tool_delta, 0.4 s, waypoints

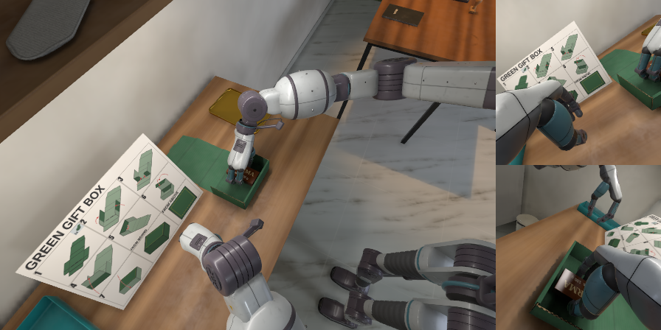R -43 796 425, 0 100 -1, -48 -1 -88, 50, tips 21 22 153, 30 92 155, 6 92 155. L -136 711 145, -1 100 0, 87 1 -49, 30, tips 21 -33 153, 30 -83 154, 6 -84 154. Base. Camera 830, -3 87 50, 100 3 0

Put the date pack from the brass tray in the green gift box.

R501499511500500500502t500499500i500501500m500501500 L500501500t500500500i500500500m500500500 B500500500
